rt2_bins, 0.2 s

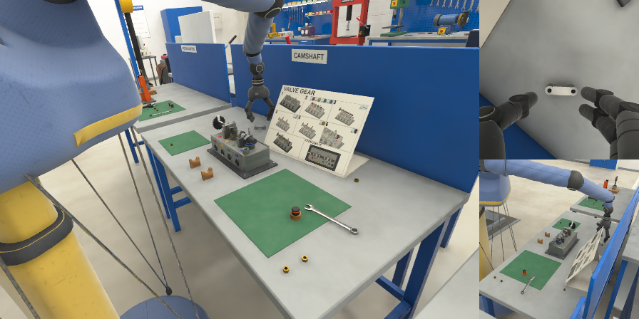R 965 -97 67, 1 0 -100, -26 97 -1, 67, tips 0 -46 176, 15 44 178, -15 44 178. Camera -250 -681 539, 75 46 -47, 48 -87 -10

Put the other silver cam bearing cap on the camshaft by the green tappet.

0 127 128 117 128 128 128 142 128 128 128 128 128 128 128 128 128
